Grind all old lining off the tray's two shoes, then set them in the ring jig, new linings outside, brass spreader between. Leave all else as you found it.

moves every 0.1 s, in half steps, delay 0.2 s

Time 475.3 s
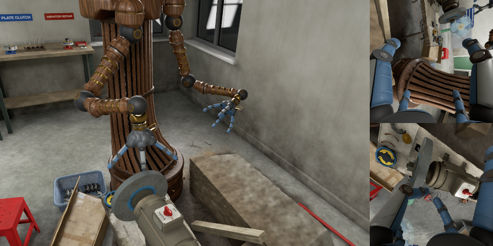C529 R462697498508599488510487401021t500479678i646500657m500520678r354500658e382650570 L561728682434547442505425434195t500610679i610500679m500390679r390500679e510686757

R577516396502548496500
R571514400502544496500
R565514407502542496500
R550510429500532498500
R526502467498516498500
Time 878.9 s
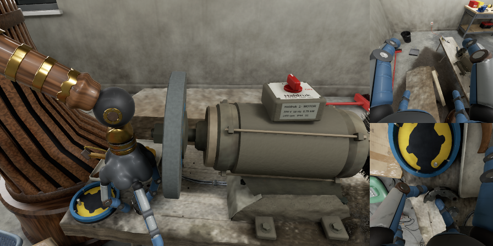C532 R460622349499600499587501550036t500472679i646500658m500528679r354500658e386480342 L503447544580550467510434426195t500610679i610500679m500390679r390500679e367479573

hold
Rt500505500m500494500
Rt500505500m500494500
Rt500505500m500494500
Rt500505500m500494500
Rt500505500m500499499
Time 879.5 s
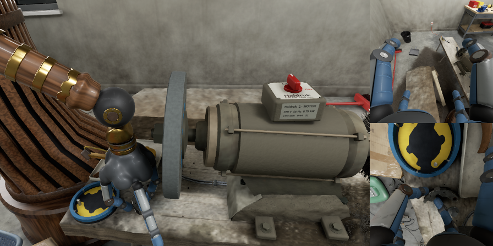C532 R460622349499600499587501550021t500480679i646500658m500521680r354500658e386480342 L503447544580550467510434426195t500610679i610500679m500390679r390500679e367479573

Rt500505497i499500501m500490495
Rt500515491i494500505m500476485r504500503
Rt500523483i492500506m500462473r507500506
Rt500526482i492500506m500461471r508500506
Ri492500506r508500506
Ri492500506r508500506
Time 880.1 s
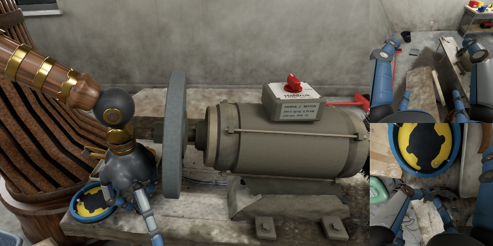C532 R460623349499600499587501550016t500483678i640500662m500518679r359500661e386480342 L503447544580550467510434426195t500610679i610500679m500390679r390500679e367479573

Ri492500505r508500505
Ri492500505r508500505
Ri492500505r508500505
Ri492500505r508500505
Ri491500505r508500505
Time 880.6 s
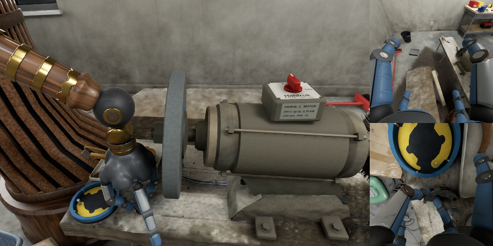C532 R460622349499600499587501550015t500483678i628500670m500518679r371500670e386480342 L503447544580550467510434426195t500610679i610500679m500390679r390500679e367479573

Ri491500504r509500504
hold
Ri496500502r505500502
hold
hold
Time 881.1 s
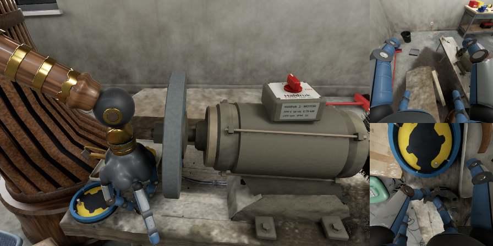C532 R460622349499600500587501550015t500483678i616500677m500518679r384500677e386480342 L503447544580550467510434426195t500610679i610500679m500390679r390500679e367479573

hold
hold
R500500500
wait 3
R498492501
R494484502
R487476503
R483472504
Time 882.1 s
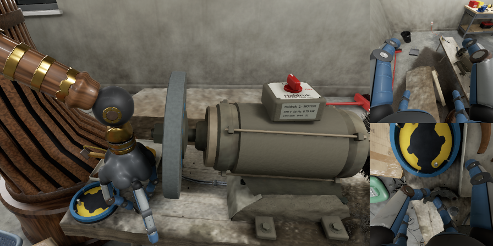C532 R459620349500600499587501550015t500483678i616500677m500518679r384500677e384480341 L503447544580550467510434426195t500610679i610500679m500390679r390500679e367479572

R479468503
R480470504
R487482503
hold
R500500503
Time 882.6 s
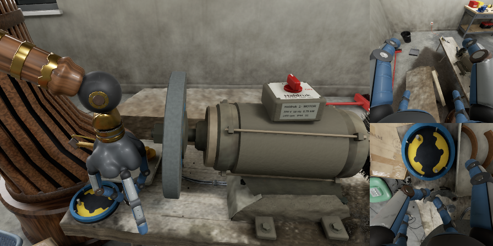C532 R455613349500600499587501550015t500483678i616500677m500518679r384500677e377476337 L503446544580550467510434426195t500610679i610500679m500390679r390500679e367479572

hold
Rt500524484i507500495m500461471r492500495
Ri509500495r490500494
Ri510500494r489500494
Ri512500493r489500493
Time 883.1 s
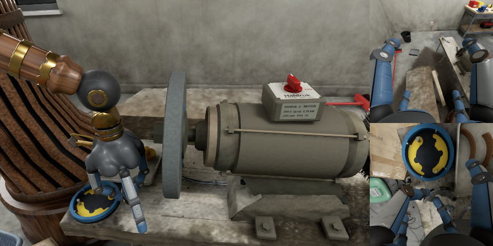C532 R454613349499600499587501550015t500483678i620500674m500518679r379500673e377476337 L503447544580550467510434426195t500610679i610500679m500390679r390500679e367479573

Ri510500493r489500493
Ri510500493r491500493
Ri509500493r491500493
Ri508500494
hold
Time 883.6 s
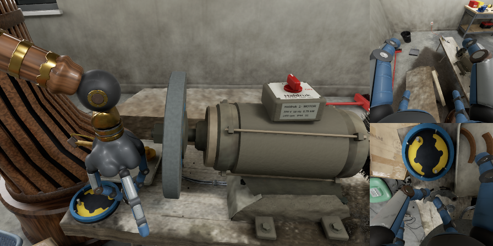C532 R454613349499600499587501550015t500483678i636500664m500518679r363500663e377476337 L503447544580550467510434426195t500610679i610500679m500390679r390500679e367479573

hold
R464484504502496499500e472476476
R430470510502488499500
R412476517500468500500
R420490529501448502500
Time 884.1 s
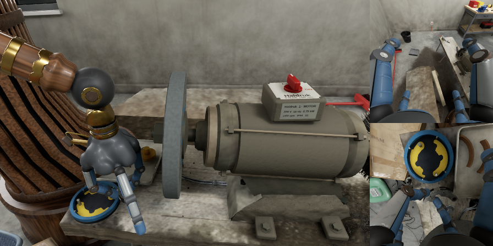C532 R447610350500600499585500553015t500483678i640500661m500518679r360500661e371471334 L503447544580550467510434426195t500610679i610500679m500390679r390500679e367479572

R446498538501436502500
R473502549501434502500
R490502556501434502500
R498500559501434502500
R501500560501434502500
